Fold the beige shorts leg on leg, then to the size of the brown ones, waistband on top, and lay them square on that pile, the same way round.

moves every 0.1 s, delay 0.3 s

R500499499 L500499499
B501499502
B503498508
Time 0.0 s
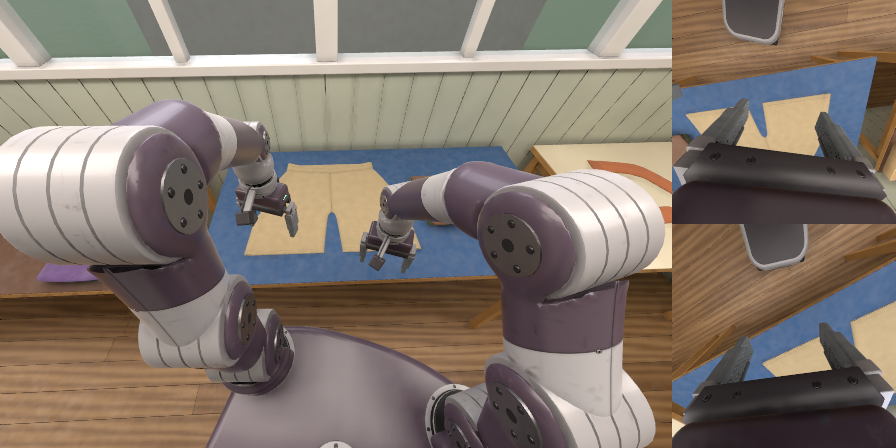C553 R532646328500600499404501530094e546543279 L464623340500600501404500529094e465533279 E517553

B506495517
B510492526
R502500500 B513490535
B516489543
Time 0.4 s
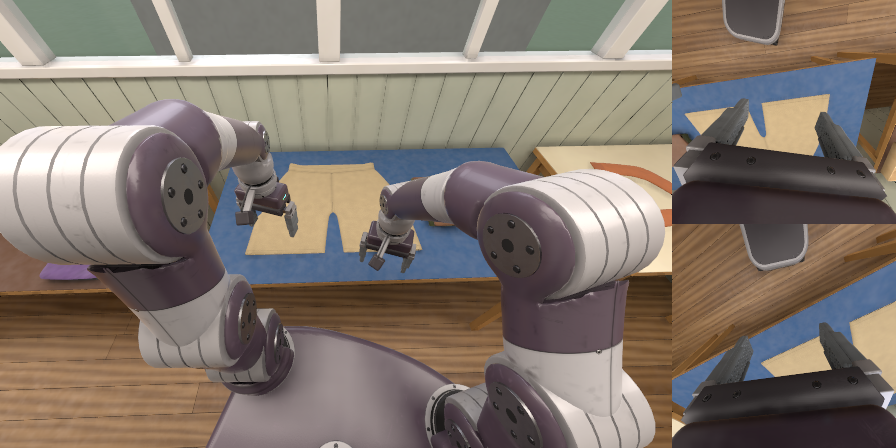C553 R532646328501600499404501530094e546543279 L464623341500600500404500529094e466533279 E517553

B519486550
B522484557
B525483564
B527482569
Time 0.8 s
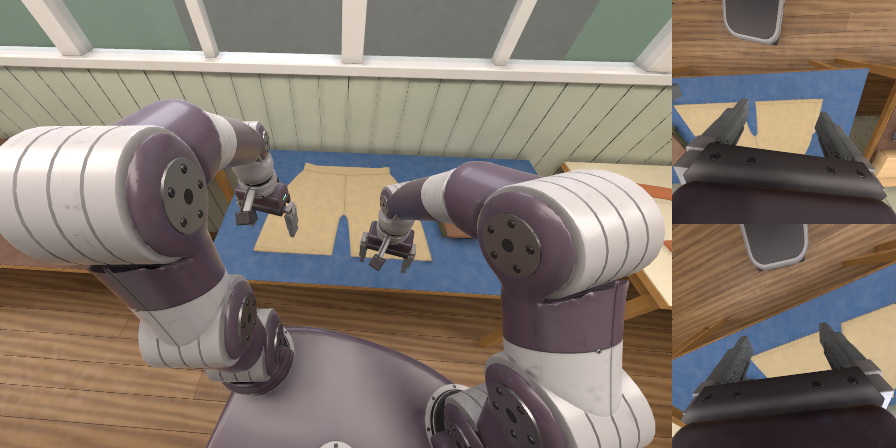C553 R532646328500600499404501530094e545543278 L464623341500600501404500529094e465533279 E517553

B529480573
B530479577
B531479581
B532479583
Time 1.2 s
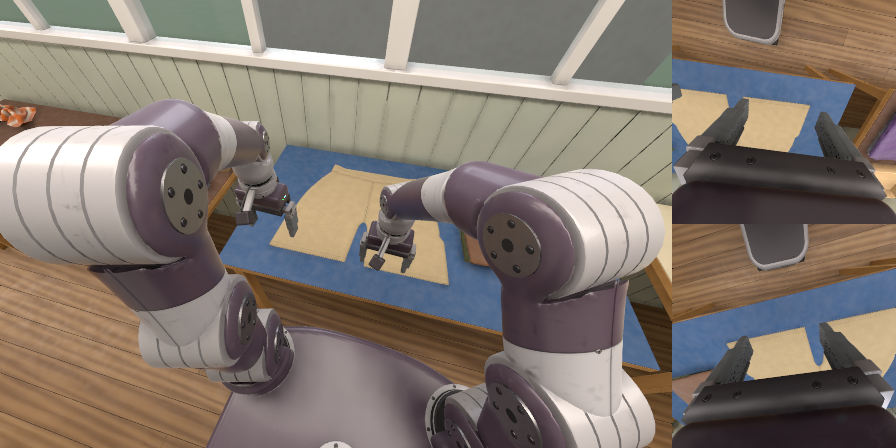C553 R532646328500600499404501530094e546543279 L464623341500600501404500529094e465533279 E517553

B533478584
B533478585
B533478584
B532478582
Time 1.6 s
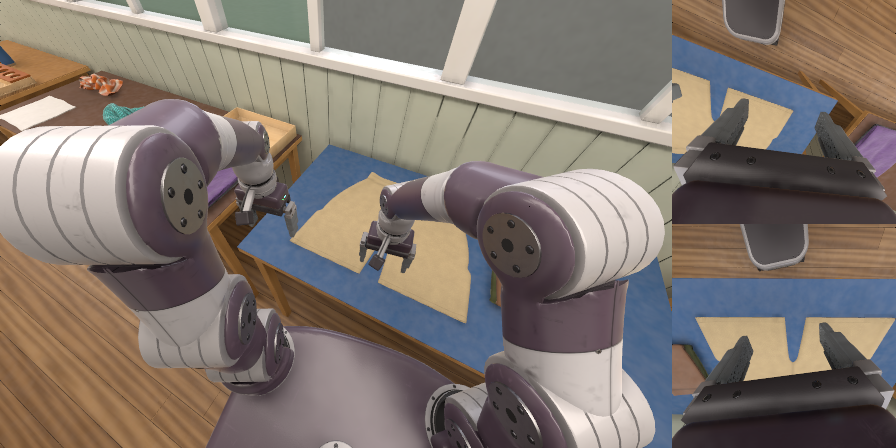C553 R532646328500600499404501530094e545543277 L464623341500600501404500529094e465533280 E517553

B531479579
B529480576
B528481572
B525482566
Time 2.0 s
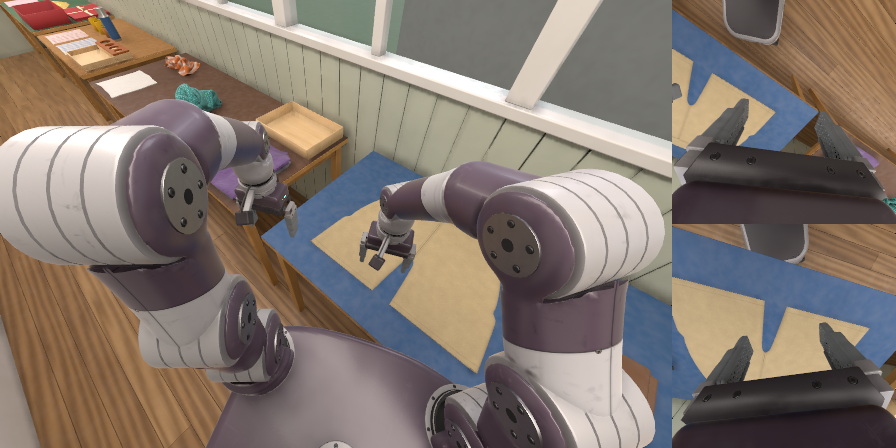C553 R532646328500600499404501530094e545543277 L464623340500600500404500529094e464533279 E517553

B523484560
B521485554
B518487546
B514489538
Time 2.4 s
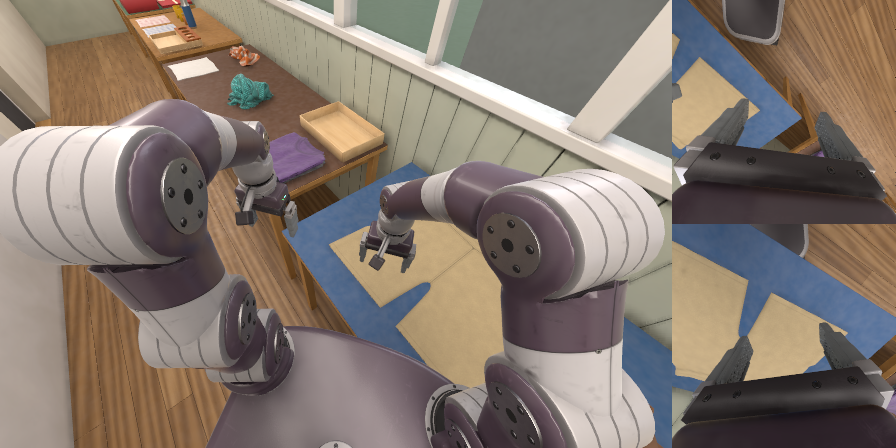C553 R532646327500600499404501530094e545543277 L464623340500600500404500529094e464533279 E517553

B511492530
B508494522
B505496513
hold
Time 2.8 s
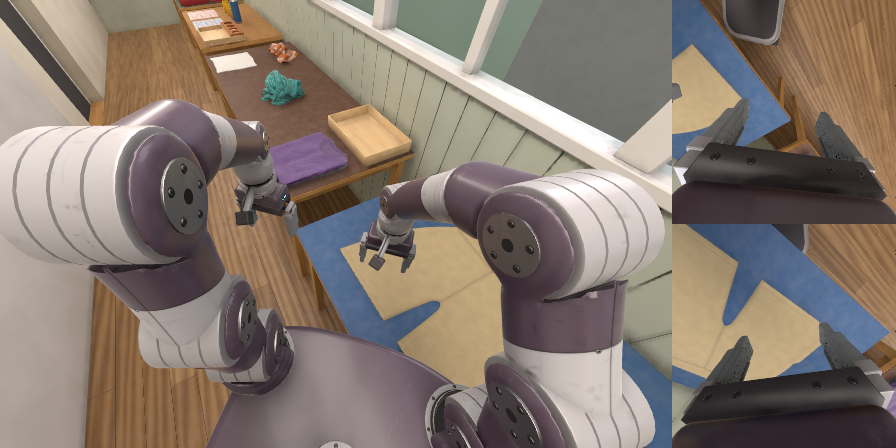C553 R532646327500600499404501530094e545543279 L464623340500600500404500529094e465533279 E517553

hold
hold
hold
hold
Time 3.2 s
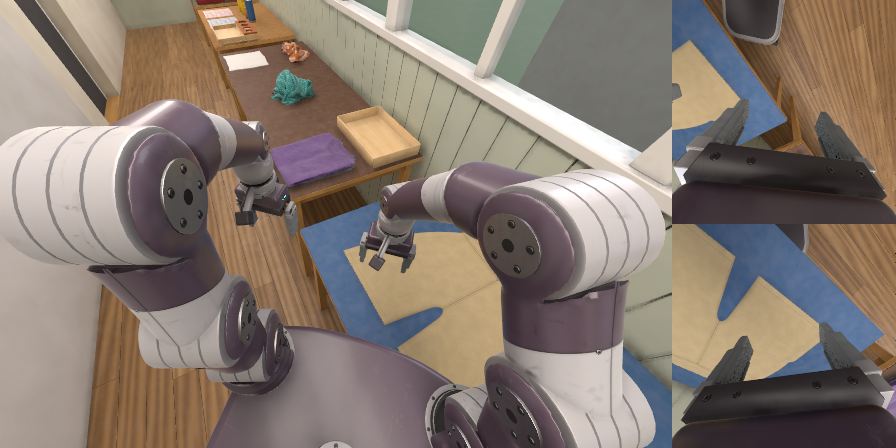C553 R532646327500600499404501530094e546543279 L464623340500600500404500529094e465533279 E517553

hold
E488501
E462503
E428505
E398508
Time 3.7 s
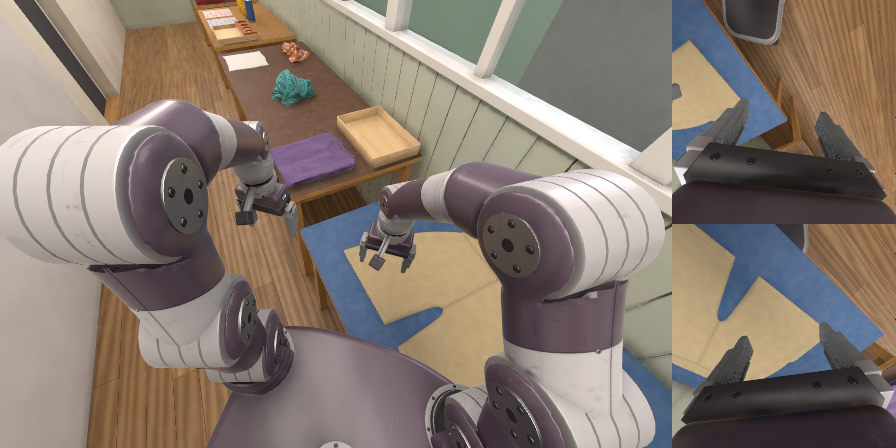C553 R532646328500600499404501530094e546543279 L464623340500600500404500529094e465533279 E517553

E381509
E381509
E400508
E434505
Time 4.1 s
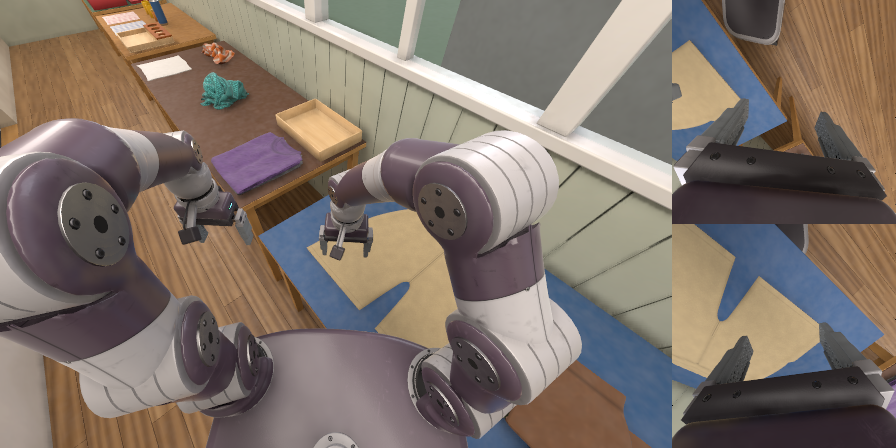C554 R508646332501600499400501506094e533543288 L439623329500600500400500505094e455533269 E503554

hold
hold
hold
hold
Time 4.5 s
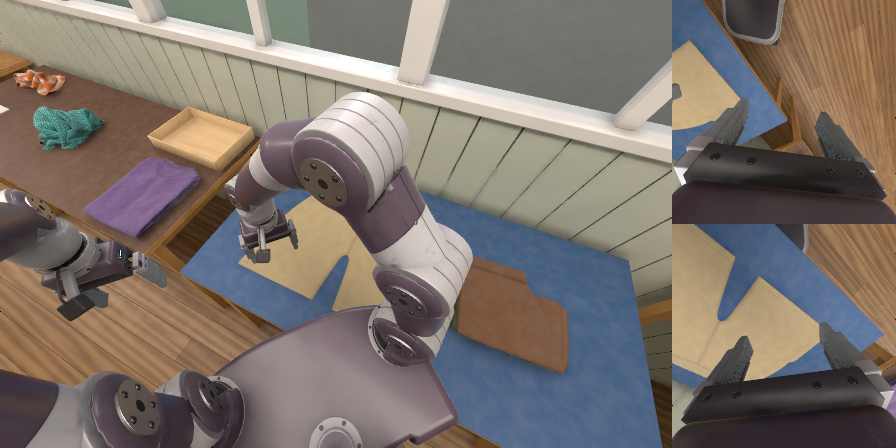C556 R464645326501600500407501462094e505542297 L403622293500600500408500461094e443532246 E478556

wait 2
R504500509501502500460 L503502505500502500460
R508501520502503500460 L506505511500503500460
R510502528502504500467 L508507515500504500463
R511503532502505500500 L509508517500505500500
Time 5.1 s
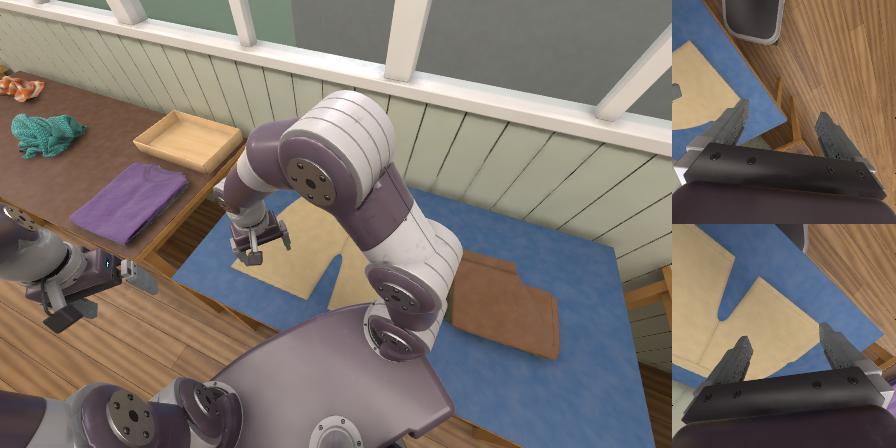C556 R459645324501600500409501458094e502542297 L400622288500600500410500457094e442532243 E475556

R512504536503506500500 L510509519500506500500
R514504539504506500500 L511511521501507500500
R515504542505507500500 L512512523501508500500
R515506544505508500500 L512513524501508500500
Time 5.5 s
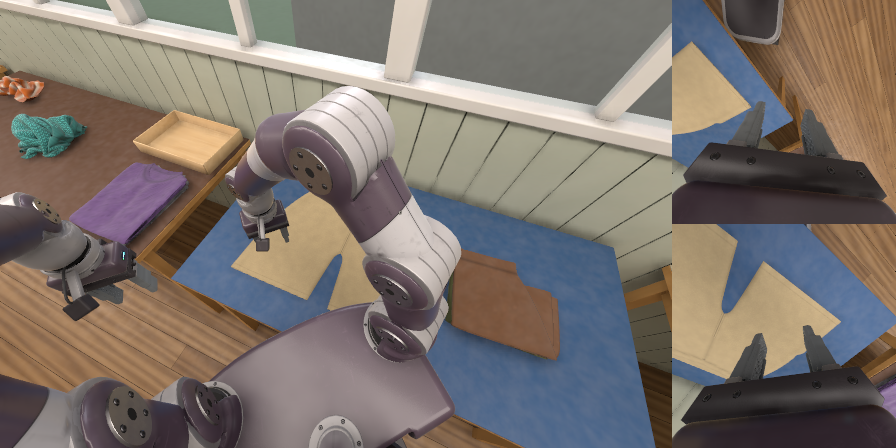C556 R462646333501600501407501463052e503543302 L403625293500600500408500462052e440532247 E475556

R515507546505509500500 L512514524500508500500
R516507547505509500500 L512516525500509500500
R516508548506509500500 L513517525501510500500
R516509548506509500500 L513518525501510500500
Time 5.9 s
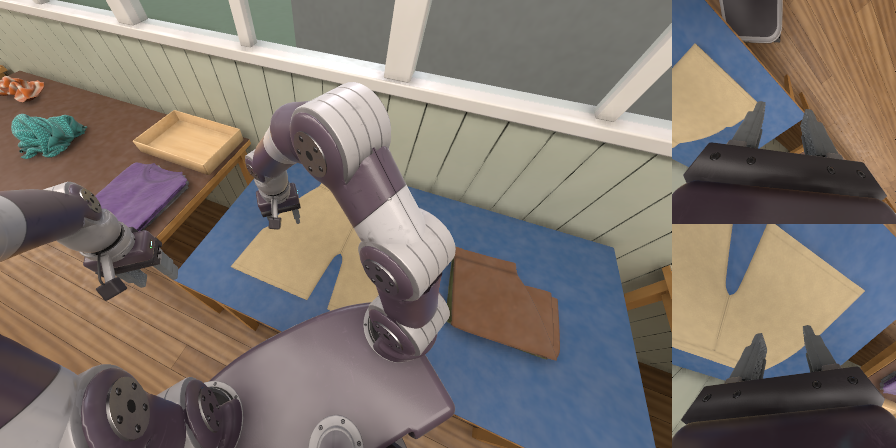C556 R468649352501600507404503474052e503547310 L407631304499600500404499473052e437534254 E475556

R517510547506510500500 L513518525501510499500
R516511546506510500500 L512519525501510499500
R515512545506510500500 L512520523501511500500
R515513544507511500500 L511521522501511500500
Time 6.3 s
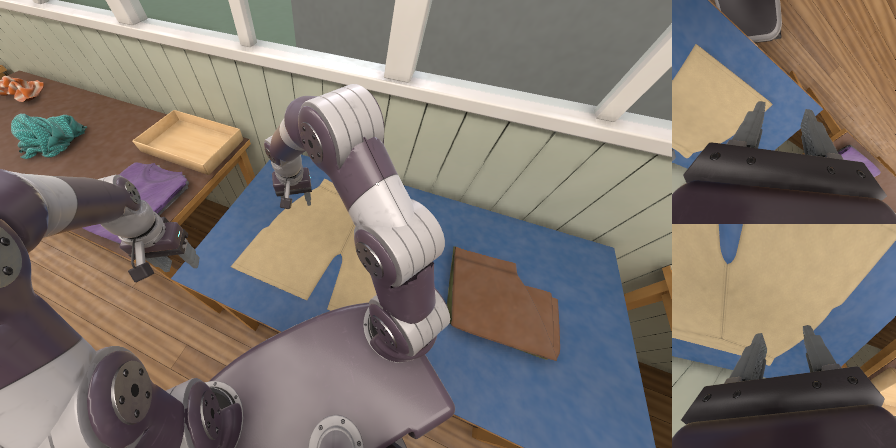C556 R475652372502599513401504487052e503553320 L412638315499600499401499486052e435537265 E475556

R515513541507511500500 L511522521501511500500
R514513539507511500500 L510522520501511500500
R512514536507511501500 L509523518501511500500
R511515533507511501500 L508523516501512499500
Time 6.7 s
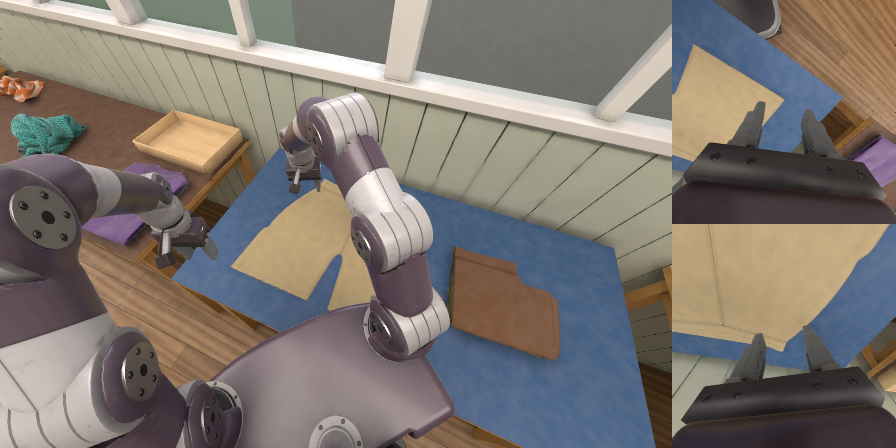C556 R481658391505598519400505503052e504561331 L417647325500600499400500502052e434543276 E475556

R511515530506510500500 L507523514501512499500
R510514527506510500500 L507523512501511500500
R508515523506511500500 L506522510501510500500
R507515520506510500500 L505522508500510500500
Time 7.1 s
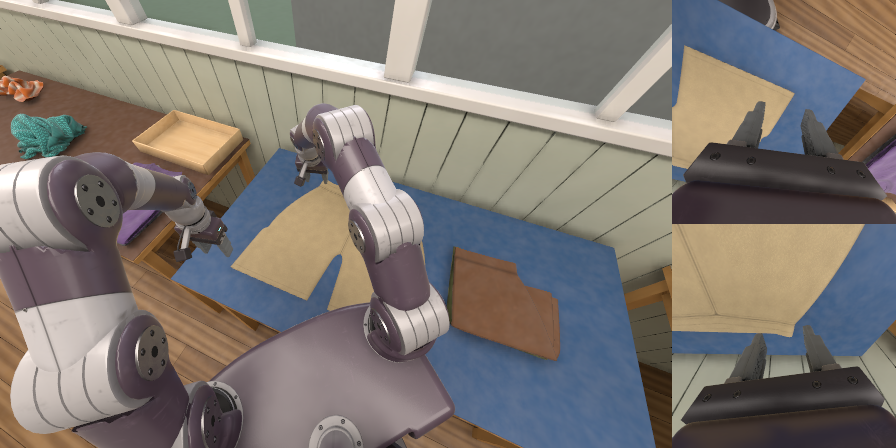C556 R486663405508596525402503517052e505571339 L421656332500600499401500516052e434550286 E475556

R507514517505508500500 L504522506501509500500
R506514515504506500500 L503522505501506500500
R505515513503503500500 L502521504501503500500
R505515511 L502520503
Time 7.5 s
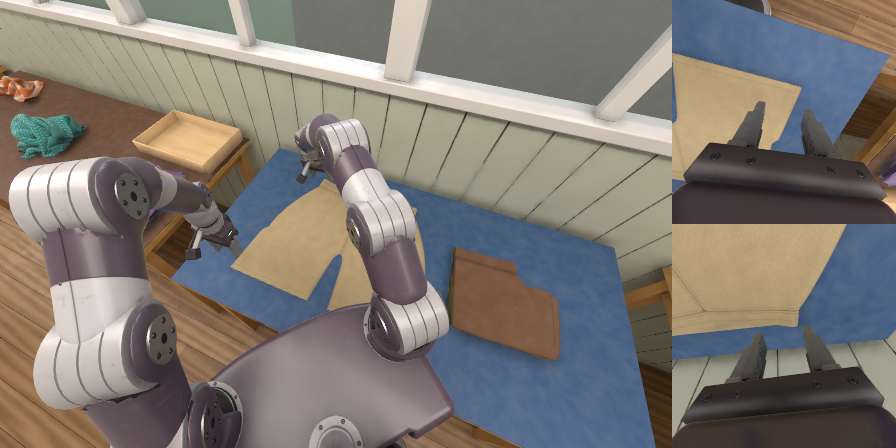C556 R490671418513594531406502534052e505581345 L424667338500600499406500534052e434557293 E475556

R504515509 L502520503
R504515508 L502519501
R503515506 L502518501
R502514504 L501516501
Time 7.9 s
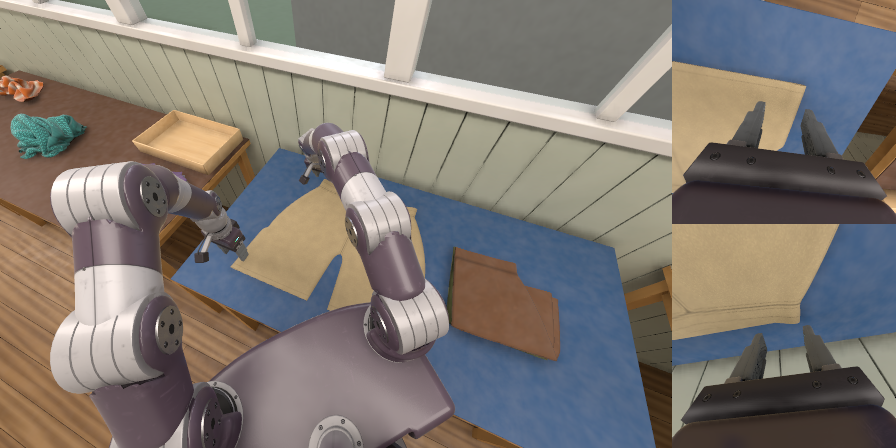C556 R493678424515593534408501539052e505589348 L425677340500600500408500539052e434563299 E475556

R502512503 L501515500
R502511502 L501513500
R501509501 L501511499
R500507501 L500509499
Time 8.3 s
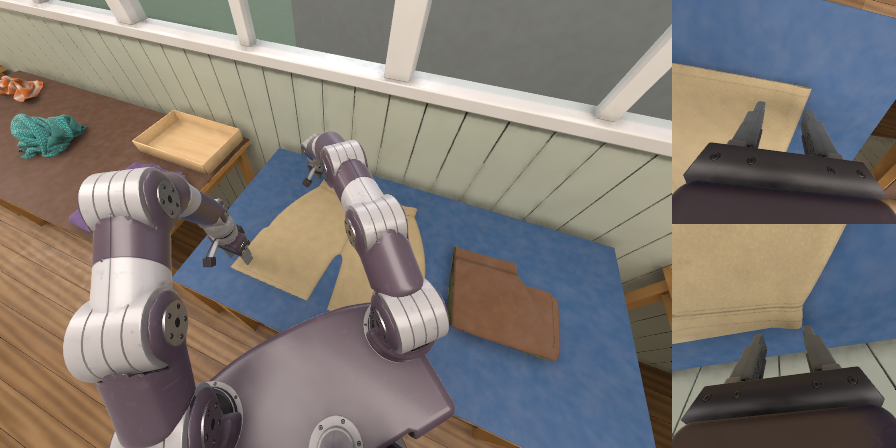C556 R494685427515593534408500539052e506597351 L426685341500600500408500539052e434569303 E475556

L500505499
R500500499
hold
hold
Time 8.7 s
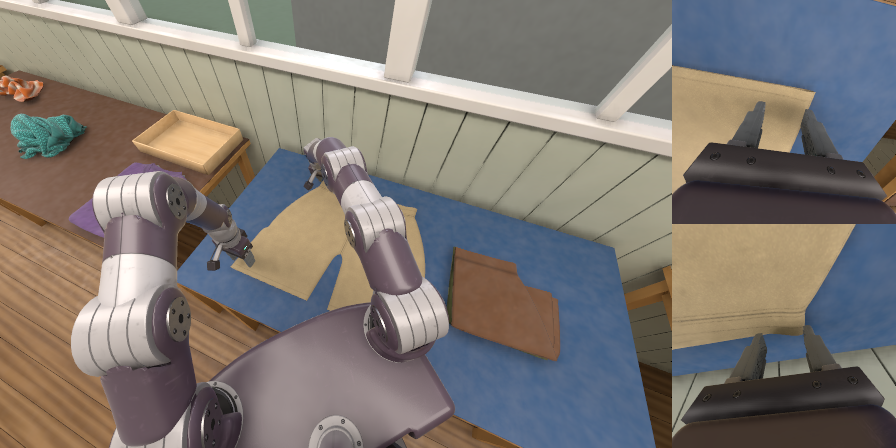C556 R495689428515593534408500539052e506601352 L426690341500600500408500539052e433573305 E475556

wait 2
R500498498
L500498498
R500498498
R500498498
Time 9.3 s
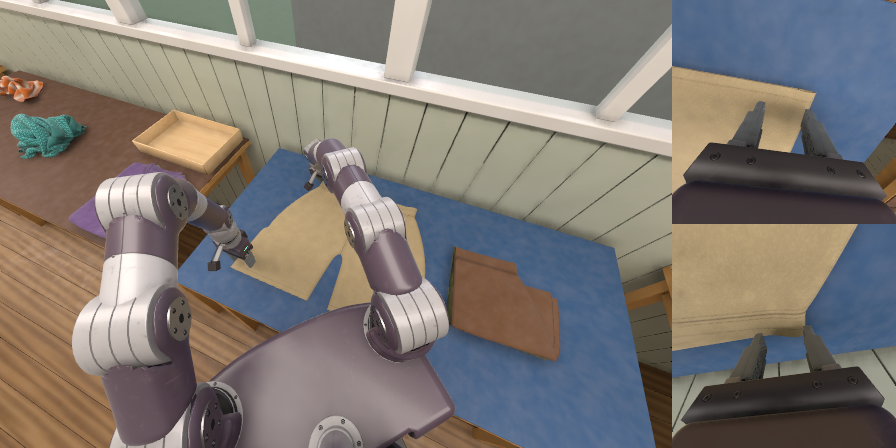C556 R495690428515593534408500539052e506602352 L426691342500600500408500539052e433574305 E475556

hold
hold
R500500499 L499500499
R500501499 L499502499
R501503500 L499504499
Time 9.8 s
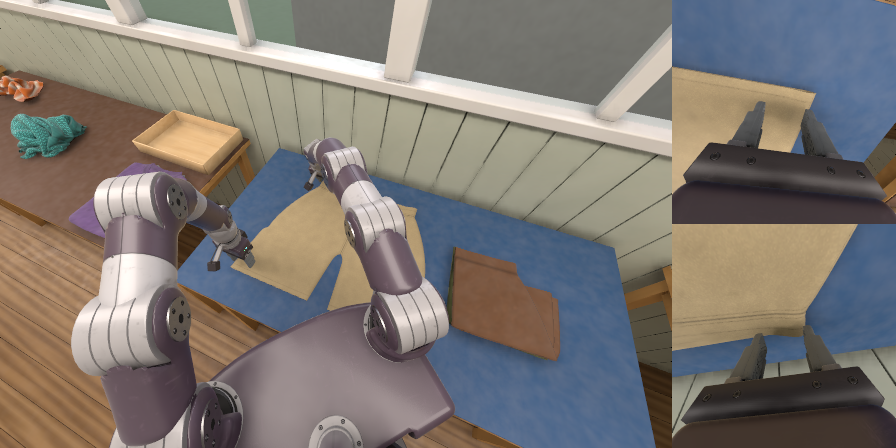C556 R495689428515593534408500539052e506601352 L426690341500600500408500539052e433573305 E475556

R502504500 L499504500
R502504500 L499504500
R501504500501501500500 L499505499
R501504500 L499505498499500500500
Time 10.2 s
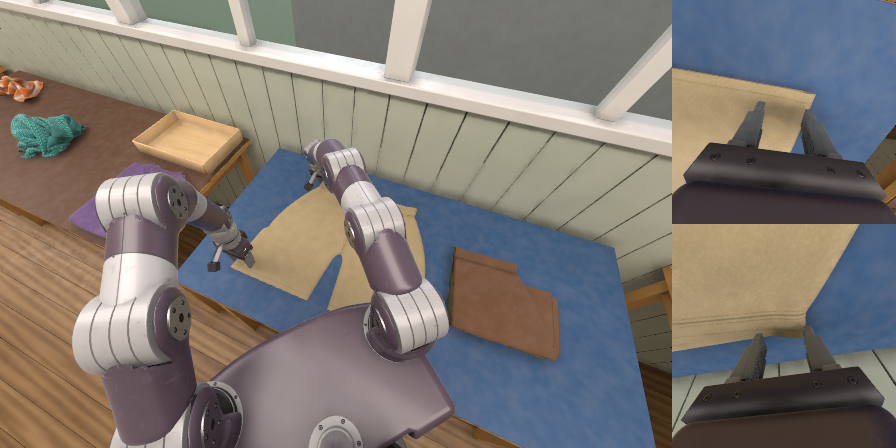C556 R495690428515593534408500539052e506602352 L426691341500600500408500539052e433574305 E475556

R501504500 L499504499
R501503500 L499504500
R501502500 L499503499
hold
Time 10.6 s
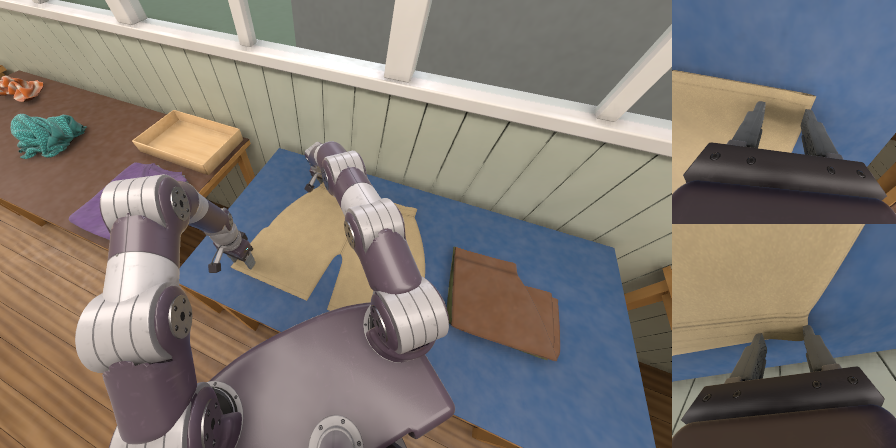C556 R495692429515593535408500540052e506605352 L425694341500600500408500539052e433576306 E475556

hold
hold
L500500499
R501501499 L500501499
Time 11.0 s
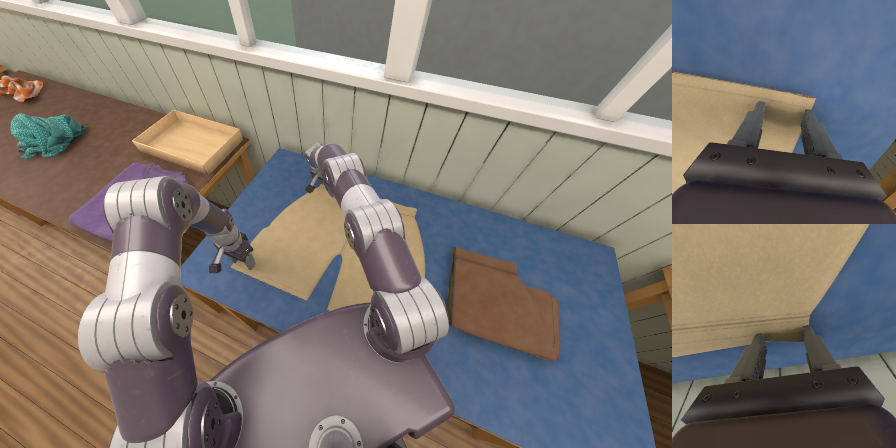C556 R496694429515593535408500540052e506606352 L425695341500600499408500539052e432578307 E475556

R501502500 L500502499
R501502500 L500502499
R501501500 L500502499
R500501500 L500502499
R500502499 L500502499
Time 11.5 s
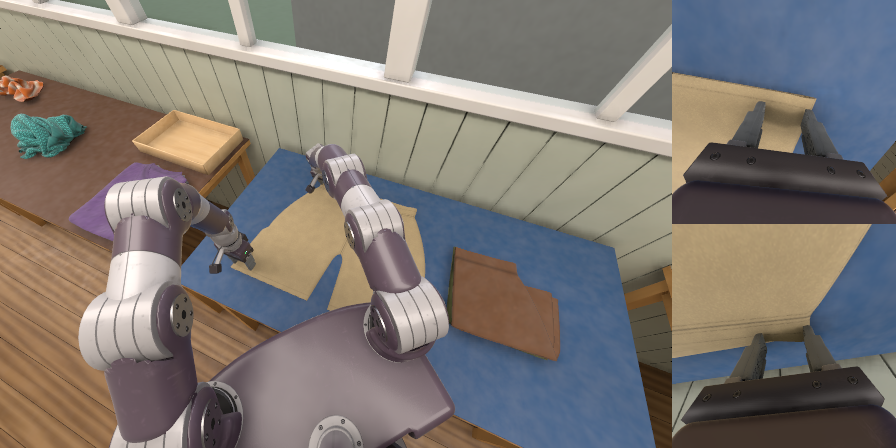C556 R496695430515593535408500540052e506607353 L425696341500600499408500539052e432578307 E475556

L500502500
L500502500
L500502499
R501502500 L500502499
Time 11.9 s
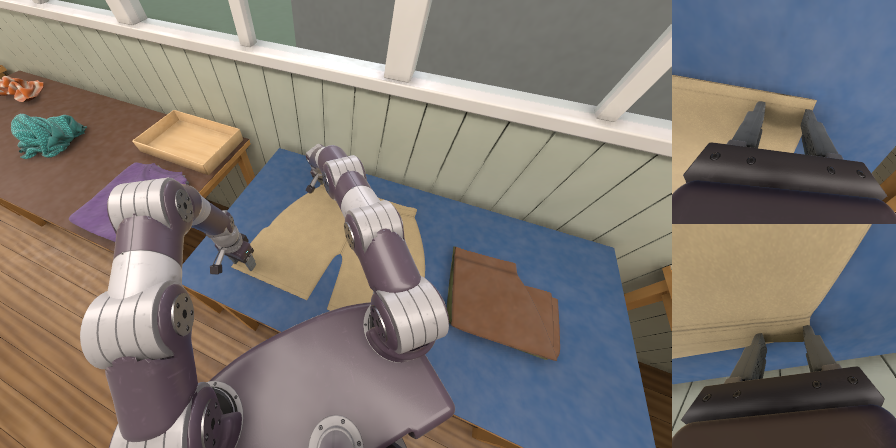C556 R496695430515593535408500540052e506608353 L425697342500600499408500539052e432579308 E475556

hold
hold
hold
hold
